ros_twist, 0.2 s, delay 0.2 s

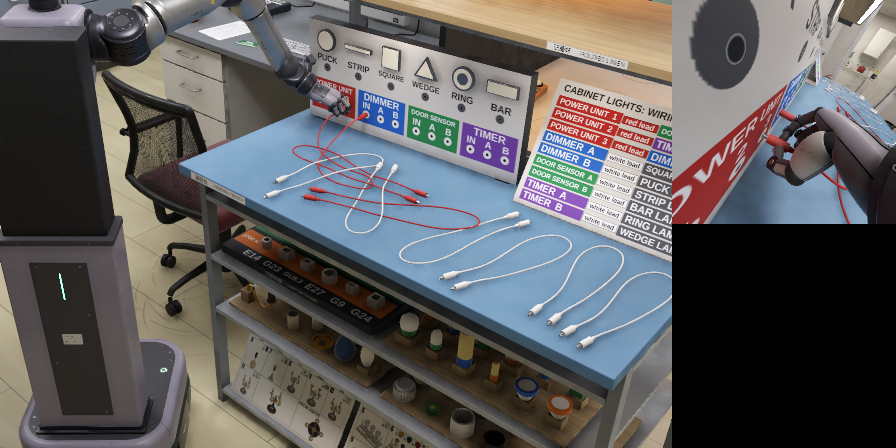R 356 -650 902, 28 -41 -87, -65 -74 14, 2, tips 16 28 90, 17 47 91, 6 38 53, -9 37 46. Base. Camera -1674 -581 1796, 85 -2 -52, -2 -100 1

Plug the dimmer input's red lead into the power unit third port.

twist: {linear: {x: 0.000, y: 0.000, z: 0.000}, angular: {x: 0.00, y: 0.00, z: 0.00}}
gripper: {position: 0.000}
thumb: {thumb_x: 0.005, thumb_y: 0.021, thumb_z: -0.017}
index: {index_x: 0.007, index_y: -0.011, index_z: -0.017}
middle: {middle_x: 0.000, middle_y: 0.000, middle_z: 0.000}
ring: {ring_x: 0.000, ring_y: 0.000, ring_z: 0.000}
cmd_vel: {linear: {x: 0.000, y: 0.000}, angular: {z: 0.00}}
